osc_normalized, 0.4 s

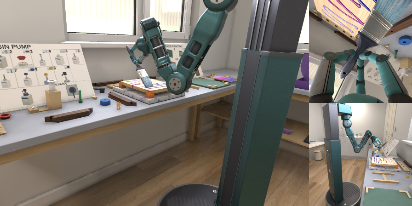R 401 -286 958, 51 -46 -73, 63 77 -5, 7, tips 0 -24 151, 5 3 148, -6 3 150. Base. Camera 291 794 1086, 0 -95 -31, -100 -1 5

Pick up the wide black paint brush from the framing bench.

[-0.094, -0.077, -0.007, -0.006, -0.054, -0.101, 0.68, 0.000, 0.000, 0.000, 0.000, 0.000, 0.000, 0.000, 0.000, 0.000, 0.000, 0.000, 0.000]
